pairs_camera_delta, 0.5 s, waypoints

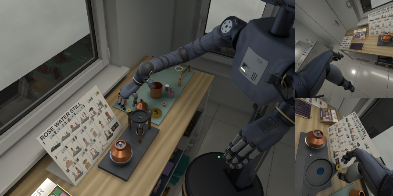R -95 41 1277, -2 75 67, -91 27 -32, 36, tips 15 21 124, 24 72 125, 7 72 125, -10 41 65, -21 40 59. L 271 147 679, -1 74 67, 94 -21 26, 96, tips 15 12 123, 21 -106 124, 4 -106 125, -13 -107 122, -28 -104 102. Base. Camera 1077, 2 -75 -66

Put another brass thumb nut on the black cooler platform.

R: position x=+24 y=-54 z=+28 rotation rx=-0.1 ry=+14.9 rz=+13.5 grip=-1 thumb thumb_x=+0 thumb_y=+0 thumb_z=+0 index index_x=+1 index_y=+0 index_z=+0 middle middle_x=+0 middle_y=+0 middle_z=+0 ring ring_x=+0 ring_y=+0 ring_z=+0 little little_x=+0 little_y=-1 little_z=+1 | L: position x=+1 y=+0 z=+0 | base forward=+0 left=+0 turn_left=+0.0
